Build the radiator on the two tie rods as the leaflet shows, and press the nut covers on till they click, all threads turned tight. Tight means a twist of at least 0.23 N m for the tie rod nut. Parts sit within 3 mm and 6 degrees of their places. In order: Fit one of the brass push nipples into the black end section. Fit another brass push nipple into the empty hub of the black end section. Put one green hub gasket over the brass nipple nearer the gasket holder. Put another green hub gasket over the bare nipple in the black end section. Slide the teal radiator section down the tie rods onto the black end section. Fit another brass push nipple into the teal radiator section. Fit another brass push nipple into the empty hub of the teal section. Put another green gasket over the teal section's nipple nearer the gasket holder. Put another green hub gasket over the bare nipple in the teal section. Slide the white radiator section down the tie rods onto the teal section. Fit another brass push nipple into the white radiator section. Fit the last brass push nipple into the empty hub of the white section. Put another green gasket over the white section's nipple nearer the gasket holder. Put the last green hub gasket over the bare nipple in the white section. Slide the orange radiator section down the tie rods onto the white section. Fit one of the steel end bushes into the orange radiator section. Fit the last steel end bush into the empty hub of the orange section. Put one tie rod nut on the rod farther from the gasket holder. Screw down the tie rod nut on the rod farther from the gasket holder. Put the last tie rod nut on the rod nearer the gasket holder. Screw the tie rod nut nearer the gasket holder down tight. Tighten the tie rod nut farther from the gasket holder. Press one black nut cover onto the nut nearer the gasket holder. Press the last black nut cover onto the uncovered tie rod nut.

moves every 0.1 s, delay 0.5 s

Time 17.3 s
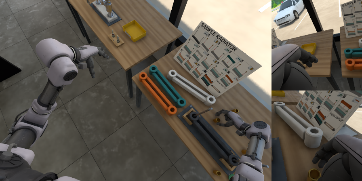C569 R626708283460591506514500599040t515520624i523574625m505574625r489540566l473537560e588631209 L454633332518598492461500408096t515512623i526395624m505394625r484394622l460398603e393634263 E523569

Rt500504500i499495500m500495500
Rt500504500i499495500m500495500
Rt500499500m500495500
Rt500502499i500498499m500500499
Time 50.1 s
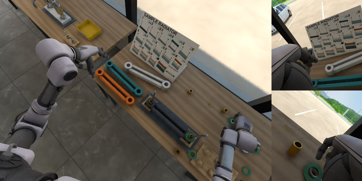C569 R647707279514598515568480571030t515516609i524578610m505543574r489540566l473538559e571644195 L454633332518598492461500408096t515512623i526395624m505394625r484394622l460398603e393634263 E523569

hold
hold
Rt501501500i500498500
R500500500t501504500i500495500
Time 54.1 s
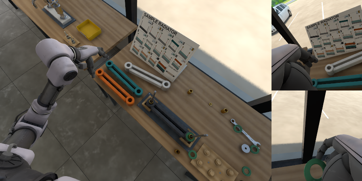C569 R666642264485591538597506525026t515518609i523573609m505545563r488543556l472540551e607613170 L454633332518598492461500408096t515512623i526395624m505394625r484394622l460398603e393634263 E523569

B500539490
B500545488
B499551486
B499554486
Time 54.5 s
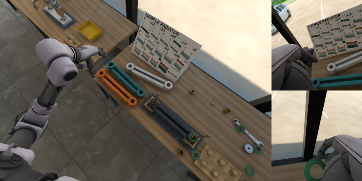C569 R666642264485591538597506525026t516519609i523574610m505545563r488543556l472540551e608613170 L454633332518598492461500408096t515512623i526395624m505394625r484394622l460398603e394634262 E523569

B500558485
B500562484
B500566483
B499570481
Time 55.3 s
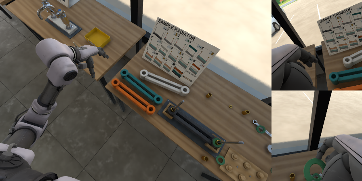C569 R667642264485591538597506525026t516518609i523574610m505545563r488543556l472540551e610613169 L454633332518598492461500408096t515512623i526395624m505394625r484394622l460398603e396634261 E523569

B500576480
B500577480
B500576480
B499576480
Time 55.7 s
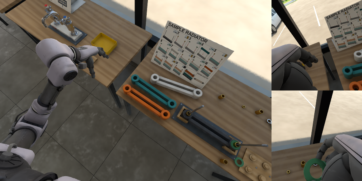C569 R666642264485591538597506525026t516518609i523574610m505545563r488543556l472540551e611613169 L454633332518598492461500408096t515512623i526395624m505394625r484394622l460398603e396634261 E523569

B499572481
B500572481
B500569482
B500566483
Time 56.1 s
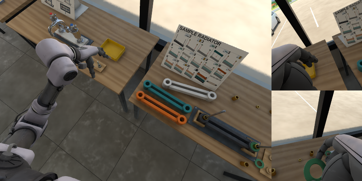C569 R667642264485591538597506525026t516518609i523574610m505545563r488543556l472540551e611613169 L454633332518598492461500408096t515512623i526395624m505394625r484394622l460398603e396634261 E523569

B499562484
B499558485
B500553486
B500549487
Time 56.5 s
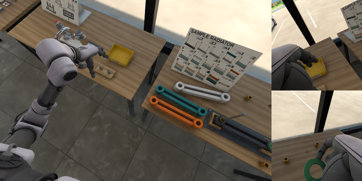C569 R666642264485591538597506525026t516518609i523574610m505545563r488543556l472540551e610613169 L454633332518598492461500408096t515512623i526395624m505394625r484394622l460398603e396634261 E523569

B500543488
B499538490
B499531492
B499526493
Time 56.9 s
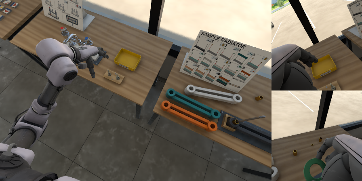C569 R666643264485591538597506525026t516518609i523574610m505545563r488543556l472540551e607613170 L454633332518598492461500408096t515512623i526395624m505394625r484394622l460398603e393634263 E523569

B500519495
B500513497
B500507498
hold
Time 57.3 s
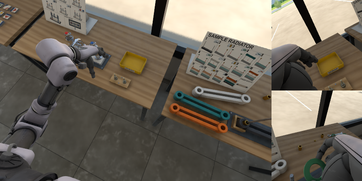C569 R666643264485591538597506525026t516518609i523574610m505545563r488543556l472540551e608613169 L454633332518598492461500408096t515512623i526395624m505394625r484394622l460398603e394634262 E523569

hold
hold
hold
R500501502
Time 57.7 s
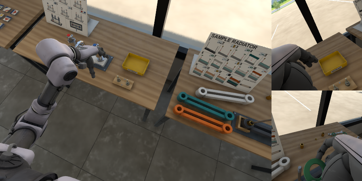C569 R666643264485591538597506525026t516518609i523574610m505545563r488543556l472540551e607613170 L454633333518598492461500408096t515512623i526395624m505394625r484394622l460398603e393634263 E523569

R501506510
R501513520
R500518527
R500520527
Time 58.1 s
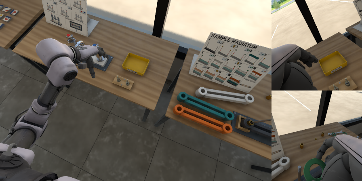C569 R666642264485591538597506525026t516518609i523574610m505545563r488543556l472540551e607613170 L454633332518598492461500408096t515512623i526395624m505394625r484394622l460398603e393634263 E523569

R500521518
R500524507
R500533501
R499543500
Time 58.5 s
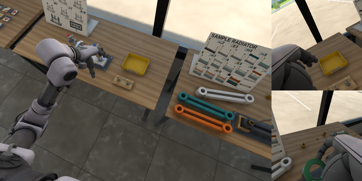C569 R667646269484591538597506525026t516518609i523574610m505545563r488543556l472540551e604618176 L454633332518598492461500408096t515512623i526395624m505394625r484394622l460398603e393634263 E523569

R499549500
R499552500
R500553500
R499553500
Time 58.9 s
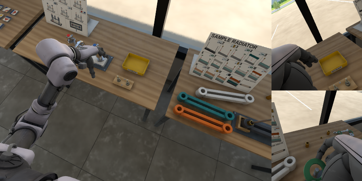C569 R667655276484591538597506525026t516518609i523574610m505545563r488543556l472540551e598626189 L454633332518598492461500408096t515512623i526395624m505394625r484394622l460398603e393634263 E523569

R499548500
R499541500
R500527500
R501515500
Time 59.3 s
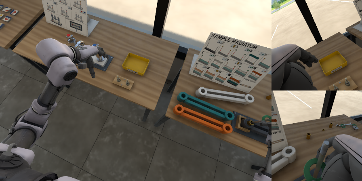C569 R666676276484591538597506525026t516518609i523574610m505545563r488543556l472540551e592631192 L454633332518598492461500408096t515512623i526395624m505394625r484394622l460398603e393634263 E523569

R501507499
R501504499
R501505500
R500507500
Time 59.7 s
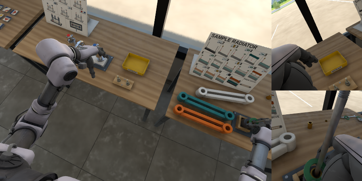C569 R666695276484591538597506525026t516518609i523574610m505545563r488543556l472540551e588634199 L454633332518598492461500408096t515512623i526395624m505394625r484394622l460398603e393634263 E523569

R500510500
R500511500t500507498i500493498
R500508501t499505499
Rt499504500i500498500
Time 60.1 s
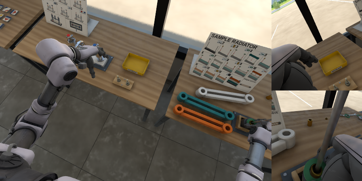C569 R666698276485591538597506525026t516519609i523574610m505545563r488543556l472540551e587634202 L454633332518598492461500408096t515512623i526395624m505394625r484394622l460398603e393634263 E523569

Rt500505500i500498500
Rt500506499
R498503501i500497499
E492499
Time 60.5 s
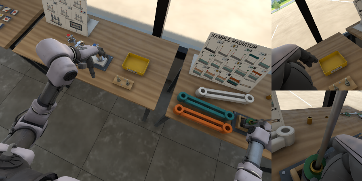C569 R667701276485591538597506525019t516522608i523568608m505545562r488543556l472540551e587633204 L454633332518598492461500408096t515512623i526395624m505394625r484394622l460398603e393634263 E523569

E468496
E434493
E401489
E382487
E380486
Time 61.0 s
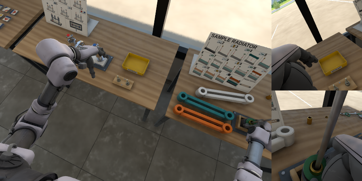C569 R667701276485591538597506525019t516523608i523568608m505545562r488543556l472540551e587633204 L454633332518598492461500408096t515512623i526395624m505394625r484394622l460398603e393634263 E523569

E398488
E431492
hold
hold
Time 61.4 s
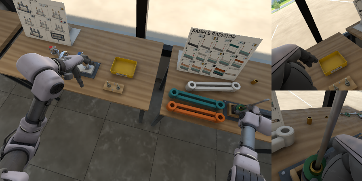C567 R655702309478591534590506544019t516523608i523568608m505545562r488543556l472540551e591633223 L435633321519598496481500402096t515512623i526395624m505394625r484394622l460398603e389634240 E511567

hold
hold
hold
hold
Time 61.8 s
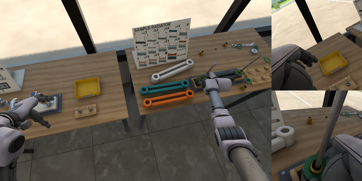C564 R607702369465591521562506578019t516523608i523568608m505545562r488543556l472540551e587634264 L404634285519598505525500403096t515512623i526395624m505394625r484394622l460398603e398635192 E486564

hold
R498502500t500502500i500499500
R498501500t500499500i500501500
hold
R498500500t500499500i500501500
R498499500t500498500i500501500
Rt500497500i500502500
R499498500t500494500i501506500m500500502r500499502l500499501
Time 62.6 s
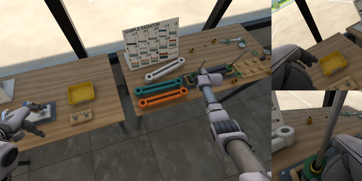C564 R600702375464591519558506582019t516523608i523568608m505545562r488543556l472540551e586634269 L401634280519598506530500405096t515512623i526395624m505394625r484394622l460398603e400635187 E483564

R501494500i501507500m500499506r500499505l500499504
R503489499i501505501m500500507r500499505l500499505
R511481495m500500506r500499506l500499505
R519476490i500501501m500499505r500499505l500499504
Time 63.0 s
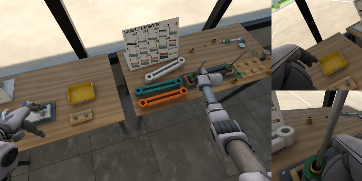C564 R600702375464591519558506582021t516521608i523569609m505545563r488543556l472540551e586634269 L401634280519598506530500405096t515512623i526395624m505394625r484394622l460398603e400635187 E483564

R524476487m500499504r500499504l500499503
R522482488
R513490493l500500501
Rl500500501
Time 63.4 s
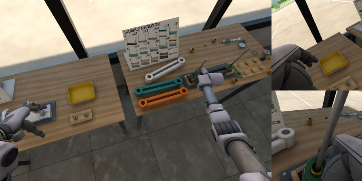C564 R600700375464591519558506582030t516516608i524576609m505544568r488541560l473539554e587635267 L401634280519598506530500405096t515512623i526395624m505394625r484394622l460398603e400635187 E483564

hold
hold
hold
hold
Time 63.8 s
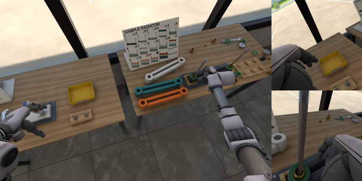C564 R609691370464591519558506581030t516515608i524577610m505543574r489540565l473538559e598633260 L401634280519598506530500405096t515512623i526395624m505394625r484394622l460398603e400635187 E483564

hold
R501500500
hold
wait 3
Rt499499504i500503505m500500505
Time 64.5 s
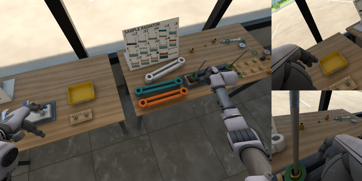C564 R610690370464591519558506582030t516515608i524577610m505543574r489540566l473538560e600633260 L401634280519598506530500405096t515512623i526395624m505394625r484394622l460398603e400635187 E483564

Rt499492512i501512513m500505523
Rt499482515i502522514m500524542
Rt500476509i502520508m500554542
Ri501513501m500555525
Rm500536506
Rt500497500m500515500
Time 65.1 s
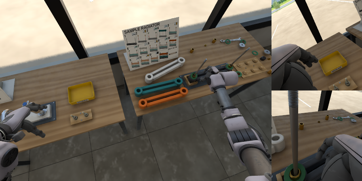C564 R610690370464591519558506582031t516515609i524578611m505543575r489540566l473538560e600633260 L401634280519598506530500405096t515512623i526395624m505394625r484394622l460398603e400635187 E483564

Rt500498500i500501500
Rt500506501i500497501m500498500
R500488500500498499500t500510501i499493501m500493500
R500472501499495498500t500511501i499491501m500490500
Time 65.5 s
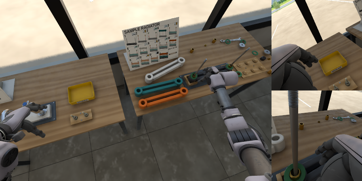C564 R610690370464591519558506582091t515491623i526604625m505592625r489540566l473538560e600633260 L401634280519598506530500405096t515512623i526395624m505394625r484394622l460398603e400635187 E483564

R501456501499493497500t500510500i499492499m500490500
R500448501499492496500t500510500m500489500
R500446500498492496500t500505500i500495499m500489500
R499445501498491497500t500506500i500495500m500495500
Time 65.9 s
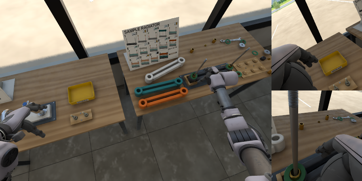C564 R610690370464591519558506582096t515490624i526604625m505605625r489540566l473538560e600633260 L401634280519598506530500405096t515512623i526395624m505394625r484394622l460398603e400635187 E483564

R495445500498490497500i499495500m500496500
R489447498498489496500i500495500
R476455493499489495500t500503500i500498500
R464466490499489495500t499500500
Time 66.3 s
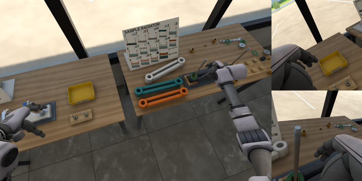C564 R610674370466593515551504586073t515504624i525592625m505592625r489540566l473538560e607628259 L401634280519598506530500405096t515512623i526395624m505394625r484394622l460398603e400635187 E483564

R453480486499489496500t500499500i500499500
R448491485499489496500t500499500
R446498484499490496500
R446500485499491496500i500499500
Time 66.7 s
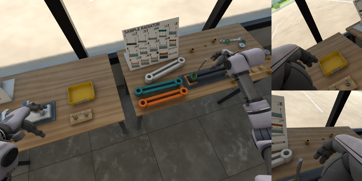C564 R608652369470595508539504592061t515510624i524586625m505585625r489540566l473538560e615619261 L401634280519598506530500405096t515512623i526395624m505394625r484394622l460398603e400635187 E483564

R447500485500491496500
R446501485500491497500
R448507485499491496500
R449514485499490496500
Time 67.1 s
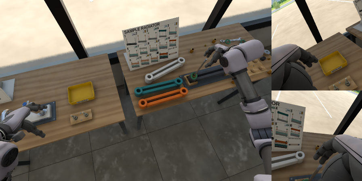C564 R591642364476597503524502597060t515510624i524585625m505584625r489540566l473538560e612622261 L401634280519598506530500405096t515512623i526395624m505394625r484394622l460398603e400635187 E483564

R454525486500490496500
R460536488500489495500
R469544491501490495500
R475549493501491496500
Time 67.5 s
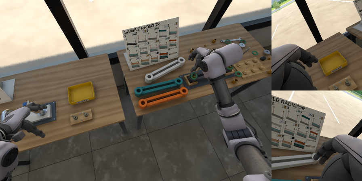C564 R569642357482598501512501599059t515510624i524584625m505584625r489540566l473538560e593635263 L401634280519598506530500405096t515512623i526395624m505394625r484394622l460398603e400635187 E483564

R479552493501491496500
R480552493501491496500
R480551494501491496500
R481551494501491497500
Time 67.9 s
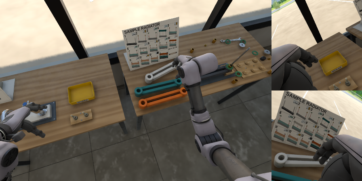C564 R550652351488599498498501600059t515510624i524584625m505584625r489540566l473538560e569644259 L401634280519598506530500405096t515512623i526395624m505394625r484394622l460398603e400635187 E483564

R483546495502492497500
R486537495502494497500
R491523497
hold
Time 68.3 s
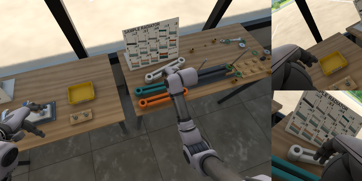C564 R540672348495600498484501599059t515510624i524584625m505584625r489540566l473538560e559649249 L401634280519598506530500405096t515512623i526395624m505394625r484394622l460398603e400635187 E483564

R500501501500500500500
hold
hold
R504502509
